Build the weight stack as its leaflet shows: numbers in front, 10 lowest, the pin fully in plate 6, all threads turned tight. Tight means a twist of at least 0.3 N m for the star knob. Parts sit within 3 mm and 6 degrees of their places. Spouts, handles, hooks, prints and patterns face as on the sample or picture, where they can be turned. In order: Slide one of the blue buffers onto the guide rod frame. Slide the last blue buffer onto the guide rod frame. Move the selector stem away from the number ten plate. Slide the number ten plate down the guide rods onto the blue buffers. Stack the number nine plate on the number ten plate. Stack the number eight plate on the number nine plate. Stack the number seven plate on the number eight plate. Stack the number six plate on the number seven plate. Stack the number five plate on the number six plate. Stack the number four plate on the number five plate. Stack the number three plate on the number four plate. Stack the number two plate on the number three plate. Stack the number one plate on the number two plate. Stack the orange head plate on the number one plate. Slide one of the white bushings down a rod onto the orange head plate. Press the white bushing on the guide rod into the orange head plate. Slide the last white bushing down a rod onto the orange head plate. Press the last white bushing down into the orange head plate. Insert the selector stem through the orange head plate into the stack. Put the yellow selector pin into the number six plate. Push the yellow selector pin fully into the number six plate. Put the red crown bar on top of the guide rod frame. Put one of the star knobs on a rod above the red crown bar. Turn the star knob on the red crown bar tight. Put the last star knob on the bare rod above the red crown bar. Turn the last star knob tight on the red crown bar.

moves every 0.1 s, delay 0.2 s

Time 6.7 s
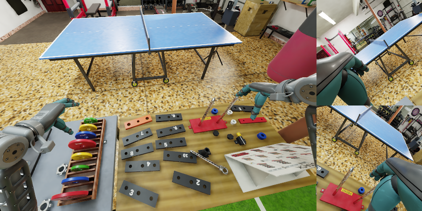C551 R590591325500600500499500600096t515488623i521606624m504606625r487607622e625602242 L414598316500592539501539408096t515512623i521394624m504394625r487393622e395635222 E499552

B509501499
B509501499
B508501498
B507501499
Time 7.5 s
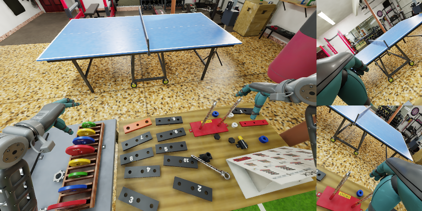C551 R590591325500600500499500600096t515488623i521606624m504606625r487607622e625602242 L414598316500592539501539408096t515512623i521394624m504394625r487393622e395635222 E499552

B503500500
hold
hold
hold
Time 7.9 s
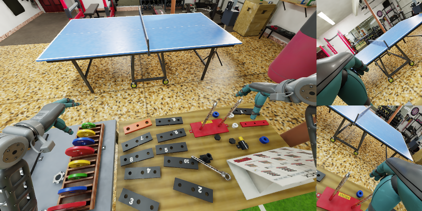C551 R590591325500600500499500600096t515488623i521606624m504606625r487607622e625602242 L414598316500592539501539408096t515512623i521394624m504394625r487393622e395635222 E499552

hold
B501500500
B502500500
B502501499
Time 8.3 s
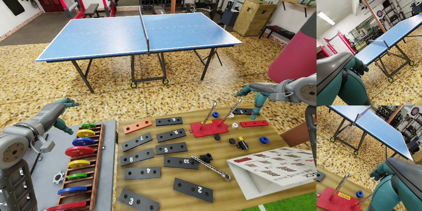C551 R590591325500600500499500600096t515488623i521606624m504606625r487607622e625602243 L414598316500592539501539408096t515512623i521394624m504394625r487393622e395635222 E499552

B502501499
B503500499
B504500500
B504501500
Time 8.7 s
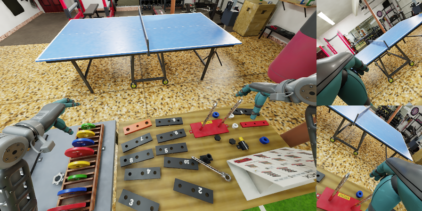C551 R590591325500600500499500600096t515488623i521606624m504606625r487607622e625602242 L414598316500592539501539408096t515512623i521394624m504394625r487393622e395635222 E499552

B503501500
B504500499
B504500499
B505501499
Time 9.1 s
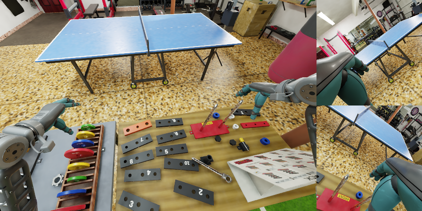C551 R590591325500600500499500600096t515488623i521606624m504606625r487607622e625602243 L414598316500592539501539408096t515512623i521394624m504394625r487393622e395635222 E499552

B505501500
B505501499
B505501499
B505501499
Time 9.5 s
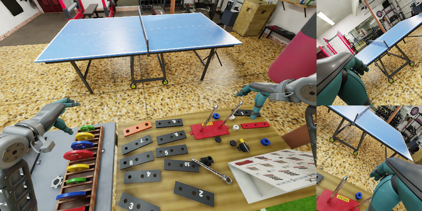C551 R590591325500600500499500600096t515488623i521606624m504606625r487607622e625602242 L414598316500592539501539408096t515512623i521394624m504394625r487393622e395635222 E499552

B505501500
B505501499
B506501499
B506501499
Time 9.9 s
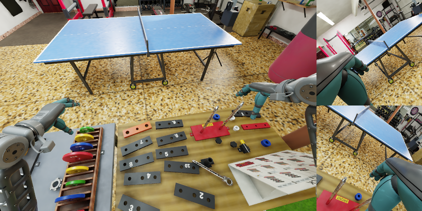C551 R590591325500600500499500600096t515488623i521606624m504606625r487607622e625602242 L414598316500592539501539408096t515512623i521394624m504394625r487393622e395635222 E499552

B506501499
B506501499
B506501499
B506501499
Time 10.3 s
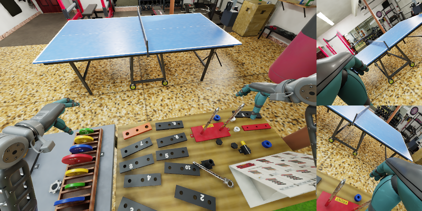C551 R590591325500600500499500600096t515488623i521606624m504606625r487607622e625602242 L414598316500592539501539408096t515512623i521394624m504394625r487393622e395635222 E499552

B494499501
B486497502
B484497502
B484497502
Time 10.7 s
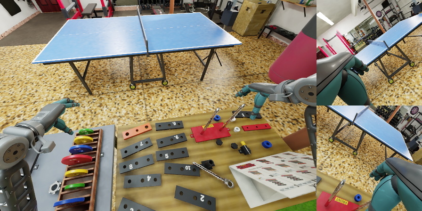C552 R590592325500600499499501600096t515488623i521606624m504606625r487607622e625602243 L414599315500592539501539408096t515512623i521394624m504394625r487393622e395635223 E499552

hold
hold
hold
hold
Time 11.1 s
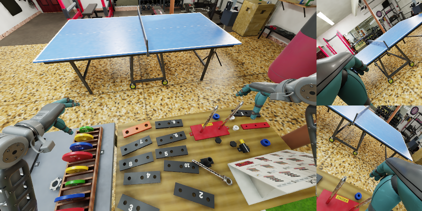C552 R590591325500600499499501600096t515488623i521606624m504606625r487607622e625602244 L414599315500592539501539408096t515512623i521394624m504394625r487393622e395634223 E499552

hold
hold
hold
hold
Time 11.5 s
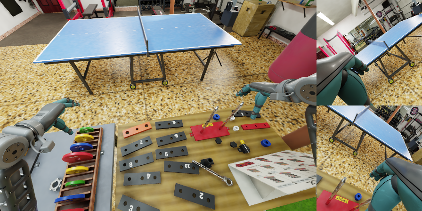C551 R590591325500600500499500600096t515488623i521606624m504606625r487607622e625602243 L414598315500592539501539408096t515512623i521394624m504394625r487393622e395635223 E499552

R500500500
hold
hold
hold
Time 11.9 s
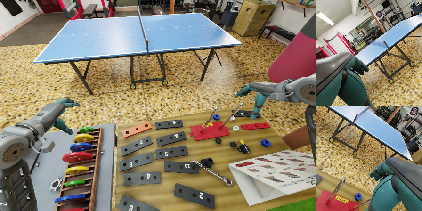C551 R590591325500600500499500600096t515488623i521606624m504606625r487607622e625602243 L414598316500592539501539408096t515512623i521394624m504394625r487393622e395635222 E499552

hold
hold
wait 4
L499500500e453469479
Le413429460
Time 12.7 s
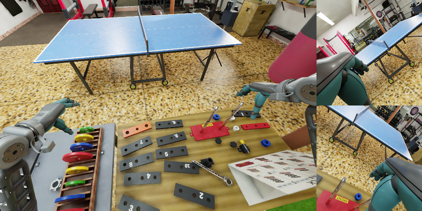C551 R590591325500600500499500600096t515488623i521606624m504606625r487607622e625602243 L414598316500592539501539408096t515512623i521394624m504394625r487393622e395635222 E499552

Le421423463
Le452440477
Le472456485
Le479460488
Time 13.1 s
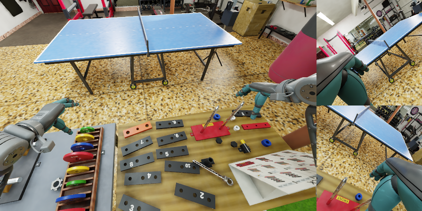C551 R589591325499600500499500600096t515488623i521606624m504606625r487607622e625602243 L413598315499592539501539408096t515512623i521394624m504394625r487393622e373615212 E499552

L499499500e482459490
Le484460490
L500500500e488462492
Le492471494
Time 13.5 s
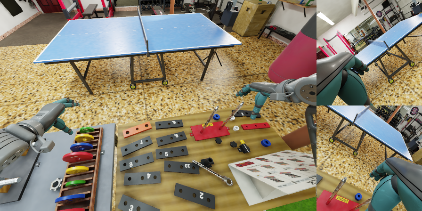C551 R590591325500600500499500600096t515488623i521606624m504606625r487607622e625602243 L414598316500592539501539408096t515512623i521394624m504394625r487393622e362598207 E499552

hold
hold
hold
hold
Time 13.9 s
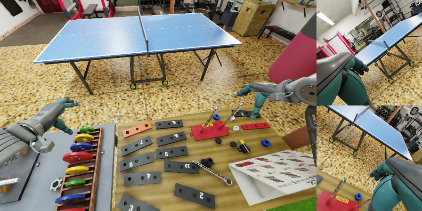C551 R590591325500600500499500600096t515488623i521606624m504606625r487607622e625602243 L414598316500592539501539408096t515512623i521394624m504394625r487393622e359586205 E499552

hold
Re504496498
Re511486493
Re517478489
Re518474487
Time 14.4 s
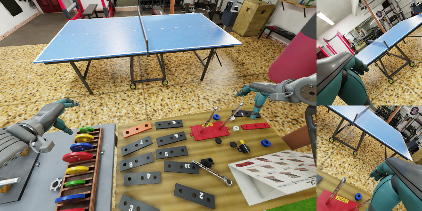C551 R590591325500600500499500600096t515488623i521606624m504606625r487607622e626602242 L414598316500592539501539408096t515512623i521394624m504394625r487393622e359587205 E499552

Re516473488
Re513476489 L500499500
hold
hold
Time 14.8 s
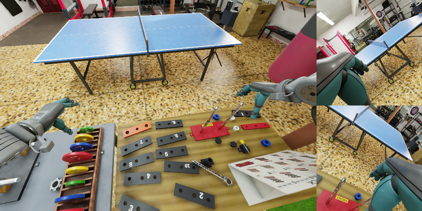C551 R590591325500600500499500600096t515488623i521606624m504606625r487607622e632592238 L414598316500592539501539408096t515512623i521394624m504394625r487393622e359587205 E499552

hold
hold
hold
hold
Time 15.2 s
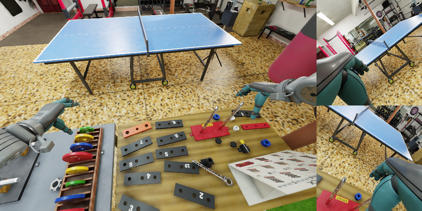C551 R590591325500600500499500600096t515488623i521606624m504606625r487607622e634589236 L414598316500592539501539408096t515512623i521394624m504394625r487393622e359586205 E499552

B505501498
B513502495
B524504491
B534506487
B544508483
B552509480
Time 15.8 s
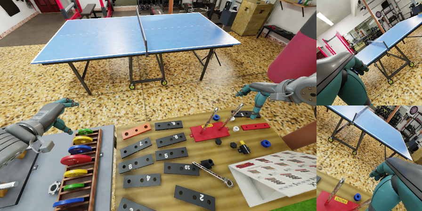C551 R590591325500600500499500600096t515488623i521606624m504606625r487607622e634589237 L414598315500592539501539408096t515512623i521394624m504394625r487393622e358586207 E499552

B558511478
B563513476
B567516474
B570518473
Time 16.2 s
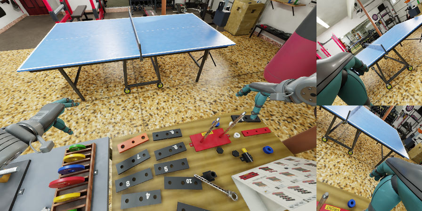C551 R590591325500600500499500600096t515488623i521606624m504606625r487607622e634589236 L414598315500592539501539408096t515512623i521394624m504394625r487393622e358586205 E499552

B571519472
B570520473
B568521473
B565521474
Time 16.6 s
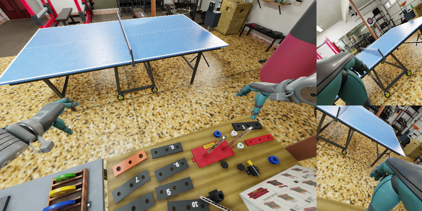C551 R590591325500600500499500600096t515488623i521606624m504606625r487607622e634589236 L414598316500592539501539408096t515512623i521394624m504394625r487393622e359586205 E499552

B560521476
B553520479
B546518482
B538515484
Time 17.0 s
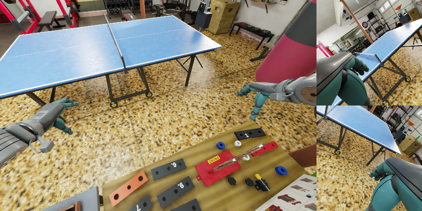C551 R590591325500600500499500600096t515488623i521606624m504606625r487607622e634589236 L414598316500592539501539408096t515512623i521394624m504394625r487393622e359586204 E499552

B529512488
B519509492
B509505496
hold
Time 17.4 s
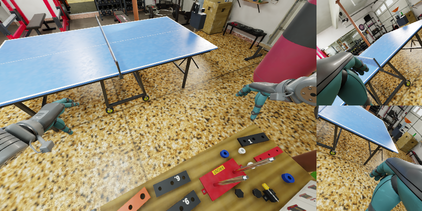C551 R590591325500600500499500600096t515488623i521606624m504606625r487607622e634589236 L414598316500592539501539408096t515512623i521394624m504394625r487393622e359586204 E499552

hold
hold
hold
hold
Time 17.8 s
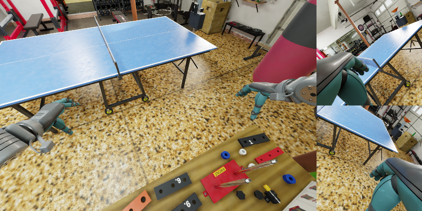C551 R590591325500600500499500600096t515488623i521606624m504606625r487607622e634589236 L414598315500592539501539408096t515512623i521394624m504394625r487393622e358586205 E499552

hold
hold
hold
Ri501500500r500489501
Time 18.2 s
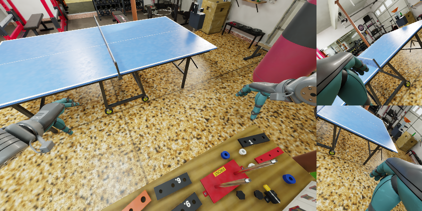C551 R590591325500600500499500600096t515488623i521606624m504606625r487607622e634589236 L414598316500592539501539408096t515512623i521394624m504394625r487393622e359586205 E499552

Ri502500500m501500500r500458494
Ri502500500m502500500r502437467
Rm502500500r503449448
Rr502478457
Rr501496479
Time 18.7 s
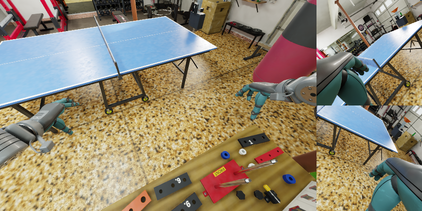C551 R590591325500600500499500600096t515488623i522605624m504606625r487577620e634589236 L414598316500592539501539408096t515512623i521394624m504394625r487393622e359586205 E499552

Rr500499493
Rt500501500i501499500m500499500r500500495
R502507499500498501500t500512501i500485501m500488500
R504517497500494503500i500485501
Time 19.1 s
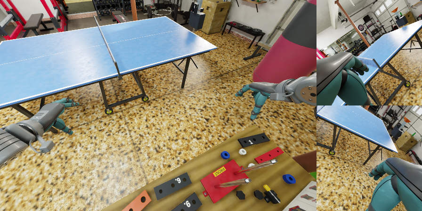C551 R590591325500600500499500600096t515488623i523606624m506606625r490539570e634589236 L414598316500592539501539408096t515512623i521394624m504394625r487393622e359586205 E499552

R508529494499490505500t500514501i500487500m500488500
R511540492499487508500t500510500m500490500
R513547491499485509500t500505500i500497500m500495500
R513549491498483509500m501500500
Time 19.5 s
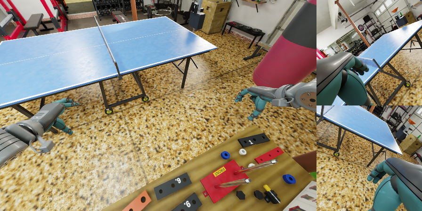C551 R591597324496600499491501600077t515500624i523590625m506594625r490540566e636589230 L414598316500592539501539408096t515512623i521394624m504394625r487393622e359587205 E499552

R513550492498483509500t500507500i500495500m500498500r500500499
R513551492497483509500t500501500i500499500r501500500
R513551491496483509500r501500500
R513551491496483509500r500500501
